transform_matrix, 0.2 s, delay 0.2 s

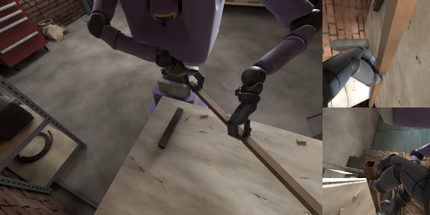R 322 212 80, 43 58 -69, -80 60 1, 17, tips 18 25 105, 26 58 107, 7 58 107. L 492 434 82, 40 57 -72, -81 59 1, 18, tips 17 -22 106, 26 -55 106, 7 -55 106. Camera 810 309 587, -52 -32 -80, -41 91 -9
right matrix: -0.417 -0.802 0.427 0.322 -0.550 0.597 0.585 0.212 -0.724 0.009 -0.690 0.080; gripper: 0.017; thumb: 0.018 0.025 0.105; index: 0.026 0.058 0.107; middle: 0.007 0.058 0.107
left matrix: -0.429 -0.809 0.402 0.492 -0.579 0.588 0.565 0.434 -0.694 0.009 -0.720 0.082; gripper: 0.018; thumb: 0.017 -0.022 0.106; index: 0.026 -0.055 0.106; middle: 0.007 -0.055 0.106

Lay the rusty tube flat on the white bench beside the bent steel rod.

right matrix: -0.437 -0.772 0.462 0.327 -0.530 0.636 0.561 0.260 -0.727 0.000 -0.687 0.040; gripper: 0.003; thumb: 0.020 0.055 0.091; index: 0.026 0.037 0.097; middle: 0.007 0.045 0.102
left matrix: -0.453 -0.783 0.427 0.503 -0.557 0.622 0.550 0.471 -0.696 0.012 -0.718 0.047; gripper: 0.003; thumb: 0.020 -0.054 0.092; index: 0.026 -0.034 0.095; middle: 0.007 -0.042 0.101
